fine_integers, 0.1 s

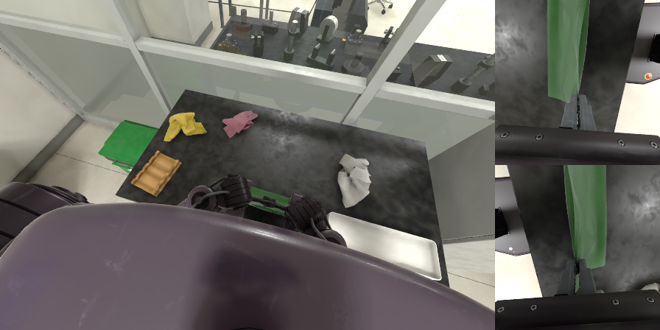R 287 -82 931, 21 0 -98, 98 -6 21, 6. L 294 82 933, 20 0 -98, -98 5 -20, 2. Base. Head 15 62. Camera 114 16 1558, 45 12 -88, 26 -97 0
28653,-8217,93099,21705,20504,2256,560,29357,8226,93344,-20526,21645,-2067,181,0,0,0,2611,10819

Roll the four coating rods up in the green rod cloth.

25828,-7989,92562,21906,20697,1864,462,26460,8335,92811,-20728,21859,-1706,374,-4,-2,-1,2610,10816
